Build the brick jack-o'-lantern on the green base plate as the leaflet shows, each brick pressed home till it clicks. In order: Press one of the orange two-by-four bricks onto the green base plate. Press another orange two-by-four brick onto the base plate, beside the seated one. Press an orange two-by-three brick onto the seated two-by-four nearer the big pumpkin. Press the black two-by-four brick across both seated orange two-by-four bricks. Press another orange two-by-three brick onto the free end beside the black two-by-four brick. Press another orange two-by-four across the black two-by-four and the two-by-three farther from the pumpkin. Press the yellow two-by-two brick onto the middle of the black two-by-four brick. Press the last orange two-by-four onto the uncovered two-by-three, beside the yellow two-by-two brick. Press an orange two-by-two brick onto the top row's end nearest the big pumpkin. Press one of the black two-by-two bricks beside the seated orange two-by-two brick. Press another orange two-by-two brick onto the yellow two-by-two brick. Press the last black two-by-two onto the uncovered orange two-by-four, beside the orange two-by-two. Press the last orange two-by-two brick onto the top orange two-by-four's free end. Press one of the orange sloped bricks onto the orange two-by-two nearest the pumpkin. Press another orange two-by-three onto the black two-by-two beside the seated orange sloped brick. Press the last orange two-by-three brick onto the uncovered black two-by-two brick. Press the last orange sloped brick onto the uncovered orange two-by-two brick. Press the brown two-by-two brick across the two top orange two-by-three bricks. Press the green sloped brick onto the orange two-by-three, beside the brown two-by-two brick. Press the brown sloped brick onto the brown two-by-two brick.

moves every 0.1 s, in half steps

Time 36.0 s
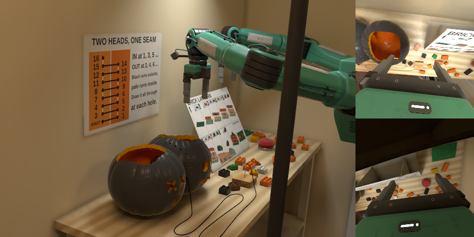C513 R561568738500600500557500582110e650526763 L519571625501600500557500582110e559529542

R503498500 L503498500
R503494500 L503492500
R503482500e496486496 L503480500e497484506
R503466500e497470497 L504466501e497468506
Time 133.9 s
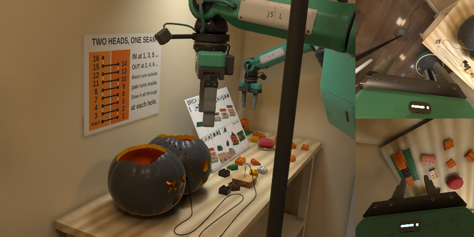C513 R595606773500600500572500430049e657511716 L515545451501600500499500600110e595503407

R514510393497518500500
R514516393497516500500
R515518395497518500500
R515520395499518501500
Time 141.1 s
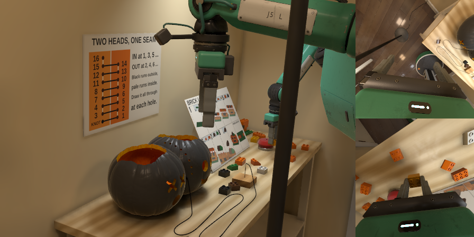C513 R610624690499600501424500435030e663498712 L515545451501600500499500600110e595503407

R533492601500536500500
R523492602501536499500e523480486
R510492604503536500500
R500492603501536501500
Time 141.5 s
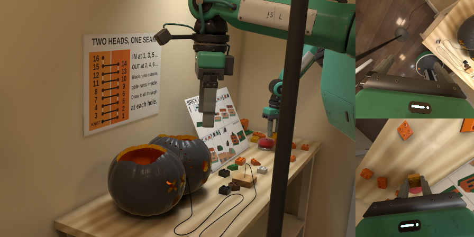C513 R613623713500600501409500458030e668493709 L515545451501600500499500600110e595503407

R487492602500536500500
R476492600500536500500
R467492598503536500500e486532515
R462492595503538500500
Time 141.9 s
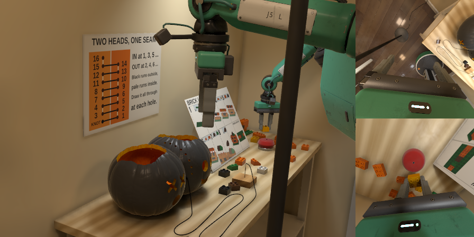C513 R607621735500600501401500485030e666497711 L515545451501600500499500600110e595503407

R459492595501538501500
R459492595501536501500
R459492595503536500500
R460492594503536500500
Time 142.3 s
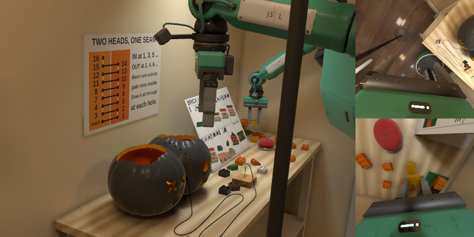C513 R597620756500600501401500513030e659505715 L515545451501600500499500600110e595503407

R460492594501536501500
R461494592501536501500
R464498584503536500500
R469504572501536499500
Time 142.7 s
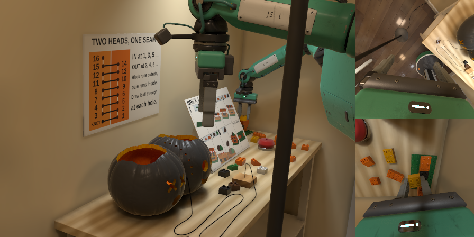C513 R588619775500600501408500540030e647516718 L515545451501600500499500600110e595503407

R477508555503536500500
R486512536503534500500
R495506517503522500500
hold
